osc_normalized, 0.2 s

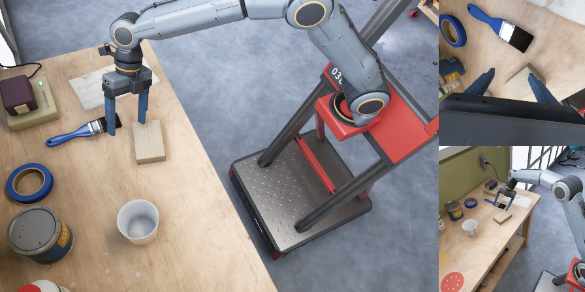R 773 -191 77, 26 34 -91, -89 -29 -36, 95. Camera 845 373 935, -29 -40 -87, -89 44 10

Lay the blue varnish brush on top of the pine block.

[0.056, -0.053, -0.001, -0.096, -0.112, 0.168, -0.45]
